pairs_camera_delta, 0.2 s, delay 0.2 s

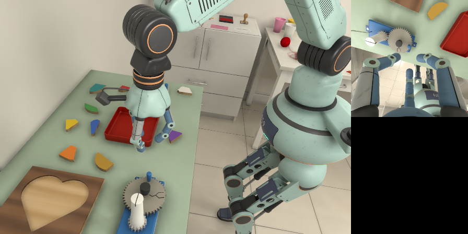R -67 49 589, -9 78 62, 33 -56 76, 39, tips 0 -30 147, 22 13 147, -22 13 147. Base. Camera 606, 9 -78 -62

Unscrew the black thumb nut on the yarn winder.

position x=-10 y=+25 z=-32 rotation rx=-2.3 ry=+17.1 rz=+13.9 grip=-13 thumb thumb_x=+0 thumb_y=+7 thumb_z=-1 index index_x=-8 index_y=-4 index_z=-3 middle middle_x=+7 middle_y=-4 middle_z=-4
